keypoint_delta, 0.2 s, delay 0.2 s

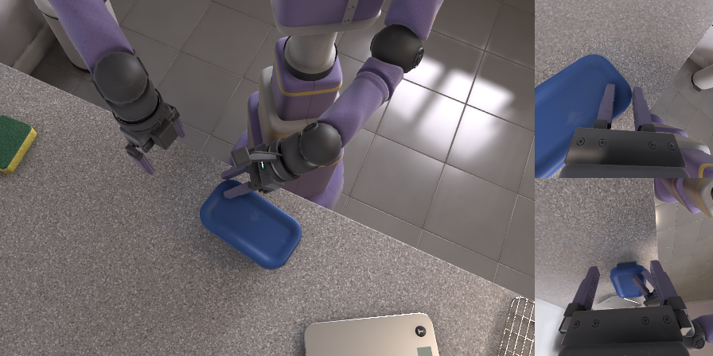R -136 697 312, 15 98 -10, 57 0 82, 68. L -30 760 277, -78 61 -14, -18 0 98, 23. Camera 839, 4 93 35, 100 -4 0

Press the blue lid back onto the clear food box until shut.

R500500500 L504485495501501493504501494
